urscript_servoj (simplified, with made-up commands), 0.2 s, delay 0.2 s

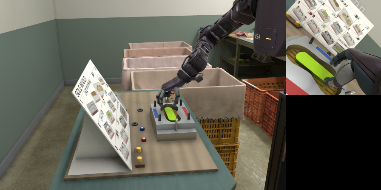R joints 18 62 -62 130 -1 -66 80, 382 -188 85, 12 3 -99, 99 -3 12, 38, tips 13 15 105, 20 64 106, 6 67 106, -9 34 55, -18 33 50. Torso joints 757. Base. Camera 607 784 483, -12 -93 -34, -99 13 -2
servoj([0.3204, 1.0766, -1.0839, 2.2761, -0.0119, -1.1438, 1.3911])
rq_move(135)
set_thumb([0.013, 0.015, 0.105])
set_index([0.020, 0.064, 0.106])
set_middle([0.006, 0.067, 0.106])
set_ring([-0.009, 0.034, 0.055])
set_little([-0.018, 0.033, 0.050])
set_torso([0.757])
set_base([0.000, 0.000, 0.0000])

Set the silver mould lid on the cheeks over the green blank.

servoj([0.5508, 1.2941, -1.0465, 2.1948, 0.4613, -0.7914, 1.0132])
rq_move(141)
set_middle([0.006, 0.063, 0.105])
set_base([0.000, 0.000, -0.0001])
